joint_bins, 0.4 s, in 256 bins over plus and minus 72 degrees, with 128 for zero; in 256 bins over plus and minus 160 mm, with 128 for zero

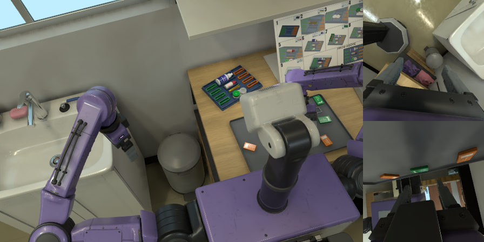R joints 128 48 28 108 8 -118 79, 302 -260 862, -82 16 -54, -19 -98 0, 63. L joints 161 79 58 120 8 -156 52, 340 340 1081, 1 0 -100, 86 50 0, 93. Torso joints 645. Base. Camera -155 168 1827, 58 -2 -82, -23 -96 -14

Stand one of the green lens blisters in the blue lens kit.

121 128 131 127 123 133 126 171 128 128 128 128 128 128 128 252 128 128 128 128
